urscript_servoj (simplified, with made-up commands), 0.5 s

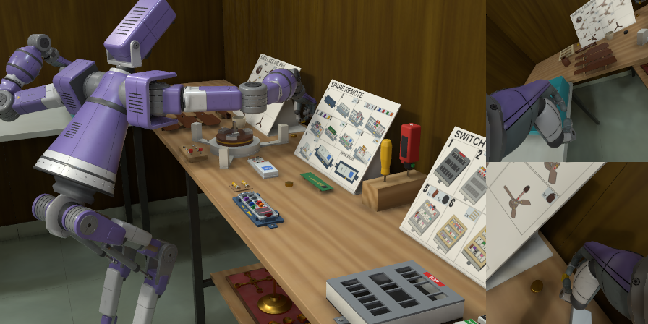R joints 122 54 -85 70 71 -58 27, 685 -379 63, 0 0 -100, 99 -13 0, 1, tips 18 34 106, 19 57 108, 6 45 63, -10 42 56. L joints 148 135 -62 130 113 -97 -5, 199 440 202, 0 -1 -100, -100 9 0, 8, tips 18 -30 106, 18 -64 108, 6 -43 74, -10 -41 66. Torso joints 290. Base. Camera -1195 -1590 696, 73 59 -34, 62 -78 -3
right: servoj([2.1301, 0.9491, -1.4808, 1.2215, 1.2478, -1.0144, 0.4716])
right: rq_move(251)
right: set_thumb([0.018, 0.034, 0.106])
right: set_index([0.019, 0.057, 0.108])
right: set_middle([0.006, 0.045, 0.063])
right: set_ring([-0.010, 0.042, 0.056])
left: servoj([2.5788, 2.3627, -1.0804, 2.2737, 1.9662, -1.6909, -0.0842])
left: rq_move(234)
left: set_thumb([0.018, -0.030, 0.106])
left: set_index([0.018, -0.064, 0.108])
left: set_middle([0.006, -0.043, 0.074])
left: set_ring([-0.010, -0.041, 0.066])
set_torso([0.290])
set_base([0.000, 0.000, 0.0000])

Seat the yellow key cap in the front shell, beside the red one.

right: servoj([2.2273, 1.0800, -1.4698, 1.3677, 1.2944, -1.1259, 0.4561])
right: rq_move(255)
right: set_thumb([0.018, 0.041, 0.103])
right: set_index([0.020, 0.049, 0.103])
left: servoj([2.5793, 2.3636, -1.0828, 2.2750, 1.9646, -1.6897, -0.0846])
left: rq_move(233)
left: set_index([0.017, -0.064, 0.108])
left: set_middle([0.006, -0.043, 0.075])
left: set_ring([-0.010, -0.040, 0.065])
set_base([0.000, 0.000, -0.0001])
